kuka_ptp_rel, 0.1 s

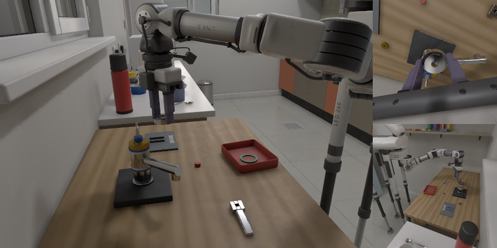R joints -26 109 85 80 72 98 -72, 783 -162 191, -1 0 -100, -26 96 0, 43. Torso joints 614. Base. Camera 1010 450 413, -40 -85 -35, -89 44 -5

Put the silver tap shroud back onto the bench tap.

PTP_REL {A1 2.88, A2 0.40, A3 1.39, A4 -5.24, A5 0.61, A6 0.64, A7 -1.10}
GRIP(32.6)
